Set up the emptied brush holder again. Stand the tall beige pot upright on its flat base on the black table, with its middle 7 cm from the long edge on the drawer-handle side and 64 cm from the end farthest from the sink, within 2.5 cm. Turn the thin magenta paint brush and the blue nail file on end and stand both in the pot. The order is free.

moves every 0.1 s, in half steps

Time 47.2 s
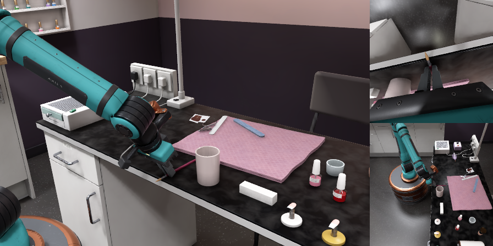C522 R485632477531588536425499566006

hold
R500496502
R500490502
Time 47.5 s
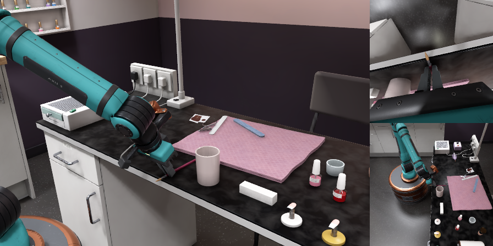C522 R485632477531588536425499566006

R500482500
R498468500
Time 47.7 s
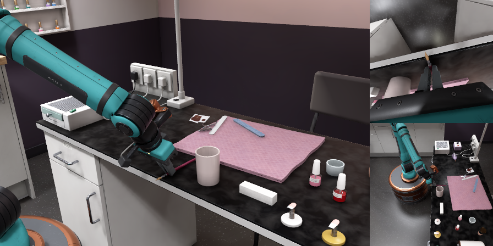C522 R485631477531588536425499566006

R498456500
R498452500
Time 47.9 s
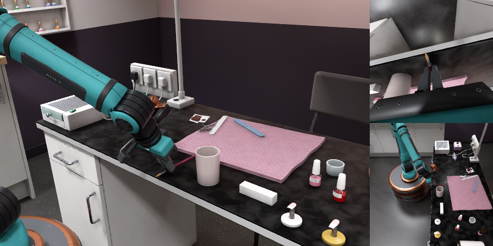C522 R485627477531588536425499566006

R498454500
R500468500
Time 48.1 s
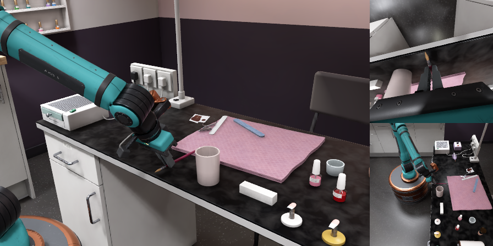C522 R485624477531588536425499566006

hold
R498492502
